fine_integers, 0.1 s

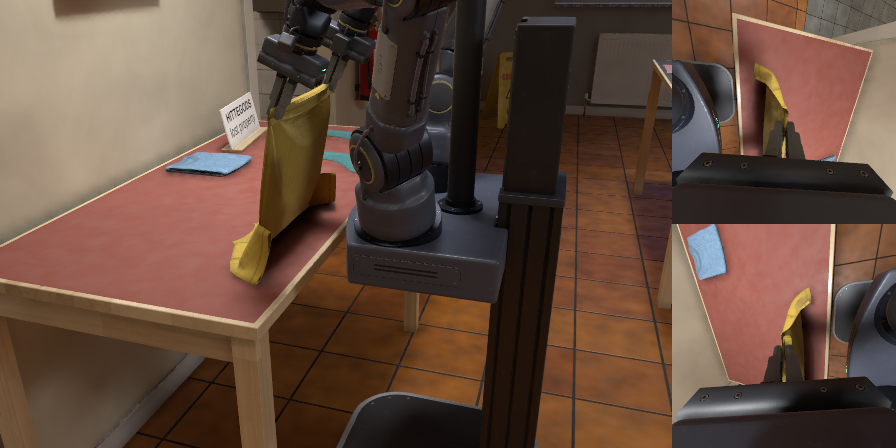R 284 -126 1116, 40 0 -92, -92 1 -40, 4. L 286 154 1117, 40 0 -91, 91 -1 40, 5. Base. Camera -196 1183 1364, 31 -87 -38, -94 -33 -2
28395,-12584,111587,-19868,20019,-4170,421,28636,15435,111656,19979,19857,4203,474,0,0,0

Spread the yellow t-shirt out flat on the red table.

27940,-12650,114036,-19677,19826,-4448,601,28087,15362,114104,19795,19679,4462,622,4,1,0
